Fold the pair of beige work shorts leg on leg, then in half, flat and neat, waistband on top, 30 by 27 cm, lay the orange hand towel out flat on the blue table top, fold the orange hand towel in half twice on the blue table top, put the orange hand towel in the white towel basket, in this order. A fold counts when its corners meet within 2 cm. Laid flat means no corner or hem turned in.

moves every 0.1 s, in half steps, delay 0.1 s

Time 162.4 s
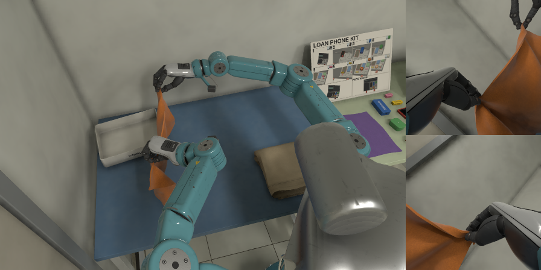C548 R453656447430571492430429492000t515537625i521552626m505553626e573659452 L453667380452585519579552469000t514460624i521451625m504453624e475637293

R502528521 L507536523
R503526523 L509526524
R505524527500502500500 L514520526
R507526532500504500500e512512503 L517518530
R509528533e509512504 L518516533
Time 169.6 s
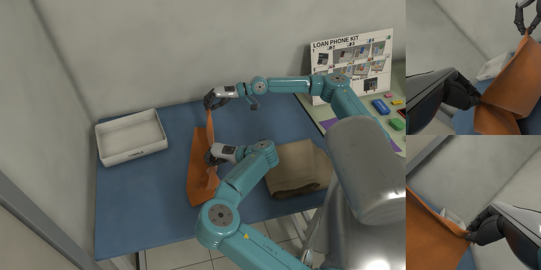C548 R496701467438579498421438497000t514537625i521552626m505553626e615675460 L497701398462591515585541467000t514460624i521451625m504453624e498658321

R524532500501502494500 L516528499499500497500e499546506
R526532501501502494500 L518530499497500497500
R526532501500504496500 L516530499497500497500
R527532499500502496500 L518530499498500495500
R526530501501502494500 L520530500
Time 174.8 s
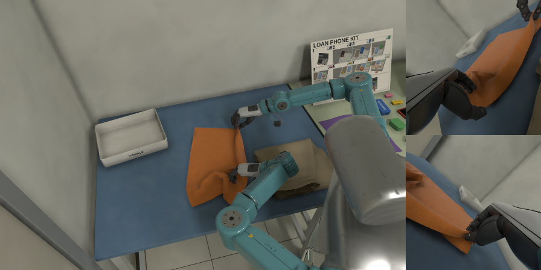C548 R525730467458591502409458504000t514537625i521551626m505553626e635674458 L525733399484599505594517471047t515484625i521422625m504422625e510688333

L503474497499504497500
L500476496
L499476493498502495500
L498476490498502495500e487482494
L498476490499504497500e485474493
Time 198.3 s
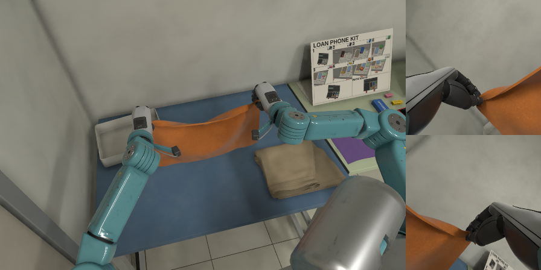C548 R533651421487576563484435575000t513537625i521551625m505553626e615648381 L448651403486577563516564425000t518461625i521446626m505451625e433654290

R481502522 L481502522
R480502524 L479502526
R479502526 L479502526
R479504526 L479504526
R479506528 L477506527
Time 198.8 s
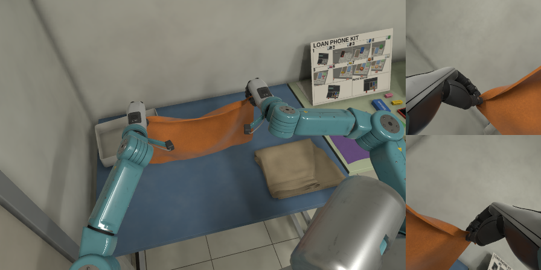C548 R528651427487577563484436575000t513537625i521551625m505553626e611648381 L443651409486577563516564425000t518461625i521446626m505451625e434655293

R479508528 L477508527
R477510527 L477510527
R476510529 L477510527
R478512529e482502496 L477512527
R480514528 L479514528
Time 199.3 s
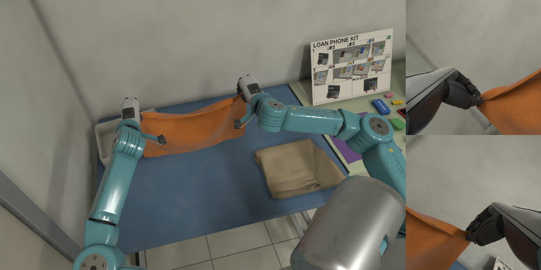C548 R522654436487577563484436575000t513537625i521551625m505553626e604650380 L436654416486577563516564425000t518461625i521446626m505451625e436655300

R481516527 L481516527
R482518525 L481516527
R484520526 L482518525
R486520525 L486520522
R488522521 L488522521
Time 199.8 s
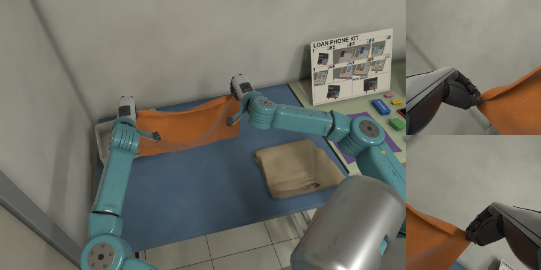C548 R518659442487577563484436575000t513537625i521551625m505553626e599653380 L432659423486577562516564425000t518461625i521446626m505451625e438657305

R492524518 L491524520
R493530519497498501500 L493530519e506506516
R496534518 L496534518498500499500e507504514
R497542516498500499500 L497540516
R498546514498500499500 L498546514496500498500
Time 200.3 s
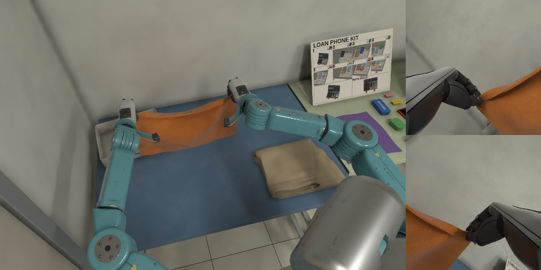C548 R516667447486577562483437576000t513537625i521551625m505553626e597658380 L430667428487577562516563424000t518461625i521446626m505451625e440659309

R496548509496500500500 L496550509
R499548502494500499500e501516503 L499548502496500500500
R502546492e507514503 L502546490494500499500
R506544483495500497500 L504542482494500499500
R507542475494500499500 L505542476494500499500
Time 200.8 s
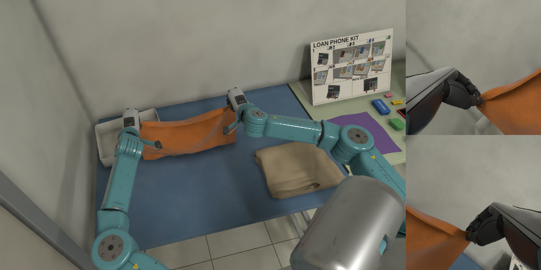C548 R516679447487580559483439578000t513537625i521551625m505553626e597662381 L430679428487580559517560422000t518462625i521446626m505451625e439663309

R507542470494500499500 L506542472495500497500
R507542470494500499500 L507542470495500497500
R507538470493500497500 L508538468494500499500
R507538470493502497500 L508536468494500499500
R507534470494502499500 L507534470495500497500m500513493
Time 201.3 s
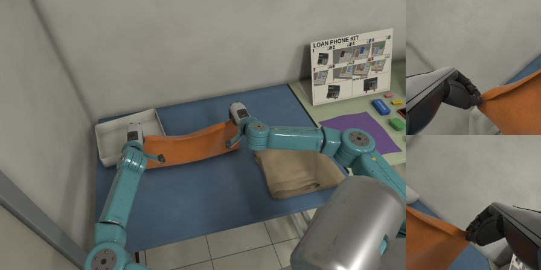C548 R518690439488583554482445581000t513537625i521551625m505553626e601668382 L432690419488583554518555419000t518462625i521446626m505451625e435668301

R505522480 L505524480496500498500
R502508492498500499500
R500500500
hold
hold
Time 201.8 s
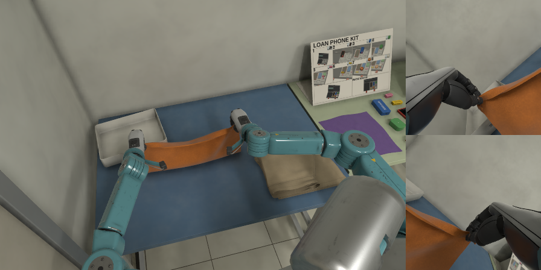C548 R518693436489584553482446582000t513537625i521551625m505553626e602670382 L432693417488584553518554418000t518462625i521446626m505453624e434669299

hold
hold
hold
hold
hold
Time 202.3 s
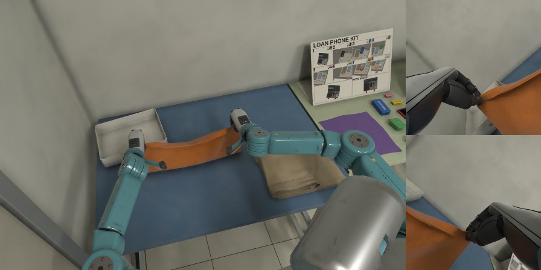C548 R518693436489584553482446582000t513537625i521551625m505553626e602670382 L432693417488584553518554418000t518460625i521446626m505462619e434669299

Lm500502499
hold
hold
hold
R502514486498500499500e506498501 L502514486496500498500
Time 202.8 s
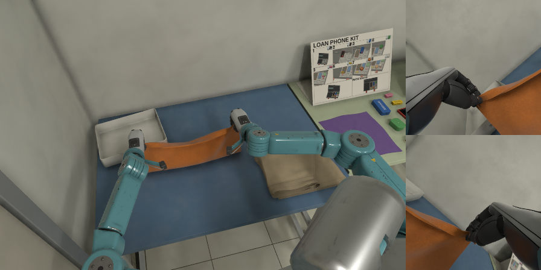C548 R518693436489584553482446582000t513537625i521551625m505553626e602670382 L432693417488584553518554418000t518460625i521445626m505463619e434669299

R507528470494500499500 L507528470494500499500
R509534462494500499500 L509534462494500499500e489502471
R510534463495500497500 L509532462494500499500
R510534465495500497500 L508532464495500497500
R508532464492500498500 L508534464493500497500
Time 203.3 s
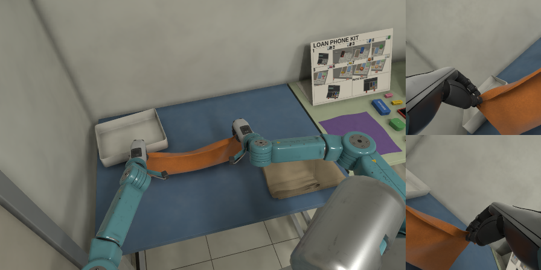C548 R520701428489586549481450584000t513537625i521551625m505553626e604672382 L434700409489587549519550415000t518460625i521445626m505463619e432670294

R508532464492500498500 L508532464494500499500
R508532464494500499500 L510532463494500499500
R508532464495500497500 L508530464494500499500
R508530464493500497500e503508499 L507530466492500498500
R507530466492500498500e503508499 L507530466493500497500
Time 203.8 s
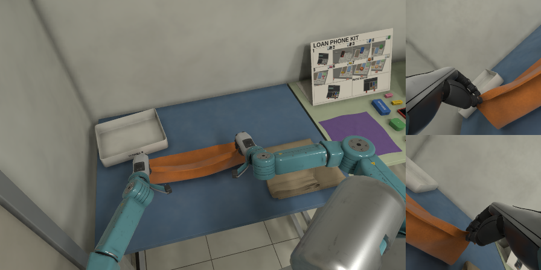C548 R522710417490590543480456587000t513537625i521551625m505553626e605677382 L436710398490590543519545413000t518460625i521446626m505463619e430673285

R508528468494502499500e503512499 L509530467495500497500
R508530468495500497500e501516498 L509530467494502499500i498528486
R508530468495500497500e501514498 L508528468492502498500
R508528468492500498500 L507528470t503460478
R508526468 L508528468495500497500i498529485
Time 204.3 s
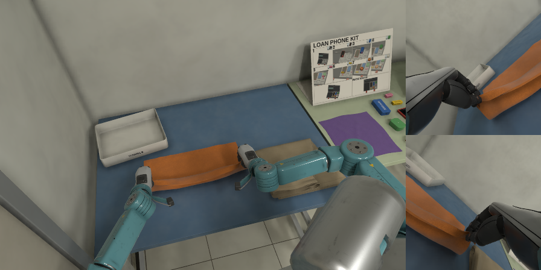C548 R525718409491592538480461590000t513537625i521551625m505553626e606680382 L438717390492592539520540410000t517458625i521444627m505463619e429674279

R505524469495500497500 L508526468494500499500
R505524469495500497500 L505524469494500499500
R505524469494500499500 L506524472494500499500
R506524472494500499500 L506522472495500497500i497530485
R508522473495500497500 L506520472495500497500
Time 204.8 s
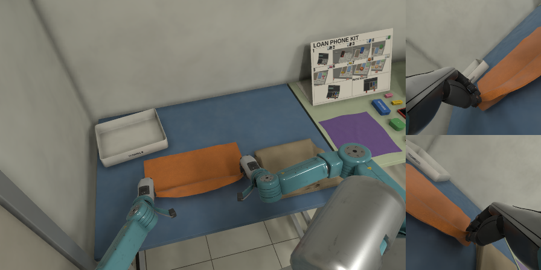C548 R526724401492594534480465592000t513537625i521551625m505553626e606685381 L440724382493594534520535408000t517458624i521444627m505463619e429675273

R506518472495500497500 L506520472494500499500
R505518474 L505518474m500502499
R505516476496500500500e496506498 L506518477496500498500t505472483
R506516477494500499500e498504499 L506516477495500497500i496526486
R506514478495500497500 L506514477494500499500t502494498i498511496m499493504
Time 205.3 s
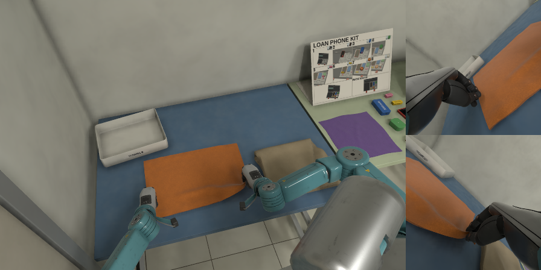C548 R528729394493595530479469593000t513537625i521551625m505553626e606687380 L442729375494595530521531407000t514449621i522448626m505462619e429675269

R506512478495500497500 L506512478496500500500m499492504
R504510478494500499500 L503510479496500498500t502495498i498510496m499492504
R505510480494500499500 L504510482495500497500t501497499i498510496m499492504
R503510484 L505508485t501497498
R502506492 L502506490t500498498i499510497
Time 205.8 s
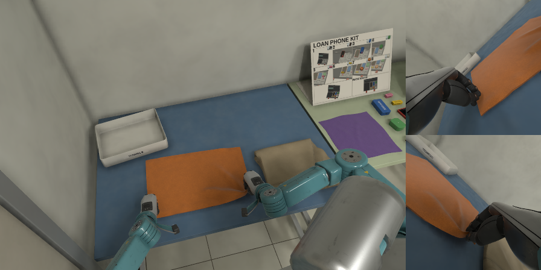C548 R529732388494596526479474594000t513537625i521551625m505553626e605690380 L443731369494596526521527406000t515450622i522445627m505460620e429674266

R500502496498500499500 L500502496498500499500t500501499i499508498m499492505
Lt499505501i499505499m498491506
Lt499505501i499504499m498490506
hold
Lt498503500i500503499m499493503
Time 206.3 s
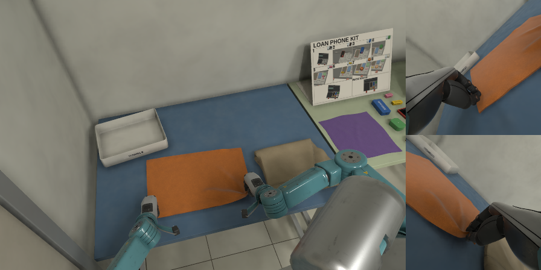C548 R529732388495597525479474594000t513537625i521551625m505553625e605690380 L443732369495597525521526406000t515454622i522446627m504456623e429674266

Lt499502500m499495502
hold
Lt499501500
R502504496 Lt498501500
R503508493 Lt498502500
R504512491
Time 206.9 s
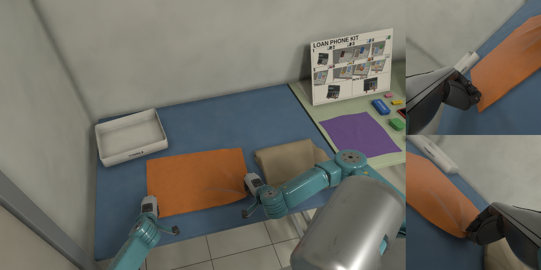C548 R529733387494597525479474594000t513537625i521551625m505553625e605690379 L443732369495597525521526406000t515455622i523448626m504455623e429674266

R503512493 Li501500500
R502510492
R501506494 Lt499501499i500499500m499495502
hold
Lm499498501
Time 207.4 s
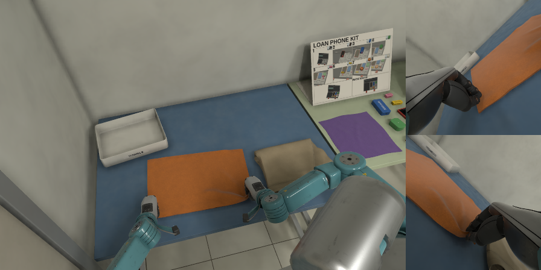C548 R530735385494597525479474594000t513537625i521551625m505553626e605692379 L443732369495597525521526406000t514457621i523450626m503450625e429674266

hold
Lt500499500m500501500
Rt507540479 Lm501501500
R502500496t506528487i499486493m499494496 Li500498501
R503500495t503502497i500509500m499510499
R503500495t502484500i499520501m499519500
R501500494t502479500i500524500m500516500
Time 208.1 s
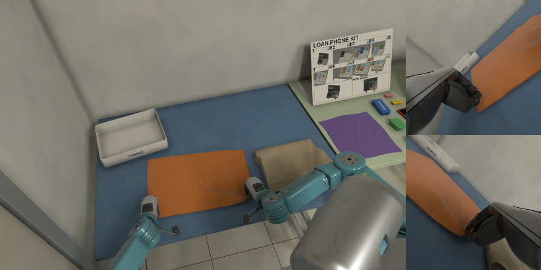C548 R530735385495597525479474594010t514535623i522559626m504563625e605692379 L443732369495597525521526406000t513458622i522448626m503450626e429674266

R501502494t501480500i499518499m500514500 Lt502486495i499509496m501506497
R502502492t500492500i500507499m500506500 Lt503473487i498518491m501510494
R502500492 Lt504471484i498519489m502511493
R501500494 Lt503481490i499513493m502508496
R501500494t500501500 Lt504489494i504508497m502506497
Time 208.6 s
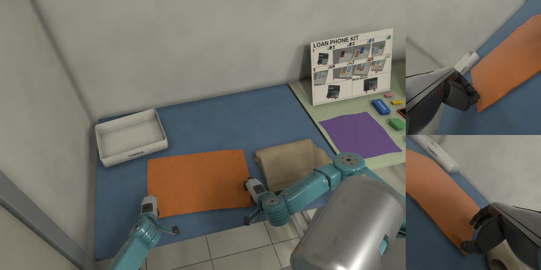C548 R530735383494597525479474594043t515517624i521576625m504575625e605693379 L443732369495597525521526406000t511453620i518451624m502450625e429674266

R503500495 Lt503497497i505502500m502503498
R503500493 Lt501505501i504497502m502500500
R503500495e497494501 Lt499505501i501496502
Lt499504501i500497501
Li499500500
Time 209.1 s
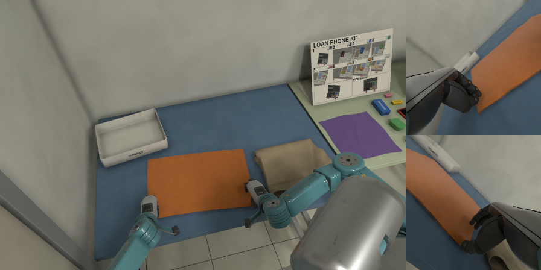C548 R531735381495597525479474594042t515518624i521575625m504575625e604693379 L443732369495597525521526406000t513456620i524447627m503450625e429674266

Li499502500m500501500
R500500500 Li499501500
hold
Li499501500
hold
R500494500 L501494498t499503501i500499500m500498500
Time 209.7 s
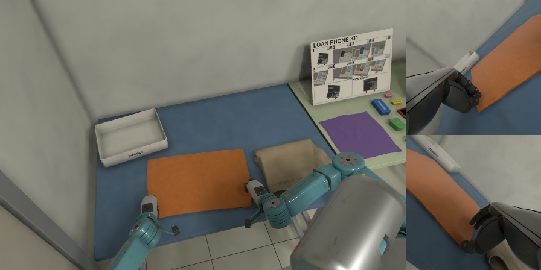C548 R531735381495597525479474594042t515518624i521575625m504575625e604692379 L443732369495597525521526406000t513457620i522449626m503451625e429674266

R500484500 L503486497t498513503i501487503m500490501
R501472498 L506476496t498524502i501481502m499481501
R501464498 L508468497t500524501i500477500m500481500
R501460498 L508464497t501515500i499485499m501486499
R498456499 L509462495t502506500i499488498m501491499
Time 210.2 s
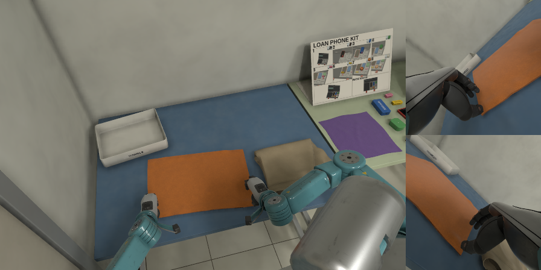C548 R531727381494597525479474594042t515518624i521575625m504575625e604689380 L445725368495597525521526406038t512482623i522428628m503430626e429673264

R499452497e492466507 L509458495i499496498
R501452498e493450510 L510458493t501500501
R501454498e494446508 L510460493t501499501
R500456500e495444506 L509462495i500501500
R500460500e496448505 L508466497
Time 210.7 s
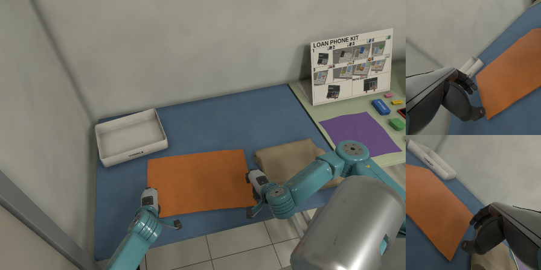C548 R531717381494597525479474594042t515518624i521575625m504575625e602680381 L447716366495597525521526406043t514483624i521424626m504425625e429671262

R501468498e497458503 L508472497t501499500
R501478498e497472501 L505482498
L503492499i500500499
hold
Lt501499501
